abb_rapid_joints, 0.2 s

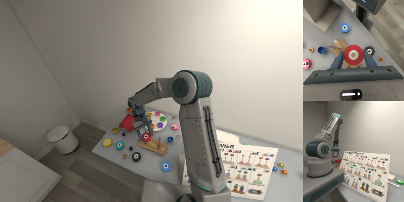R joints -15 37 31 104 -17 72 14, 379 246 175, -35 -29 -89, -65 76 1, 56. Torso joints 610. Base. Camera 7 162 780, 75 10 -65, 13 -99 0
MoveAbsJ [-14.7,37.3,31.2,104.0,-16.7,72.2,13.6], vmax, fine, tool0;
g_MoveTo 56.4;
Set_torso [609.6];
Set_base [0.0,0.0,0.0];

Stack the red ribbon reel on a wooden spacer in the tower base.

MoveAbsJ [-15.9,40.6,30.4,95.8,-19.3,77.6,9.8], vmax, fine, tool0;
g_MoveTo 46.5;
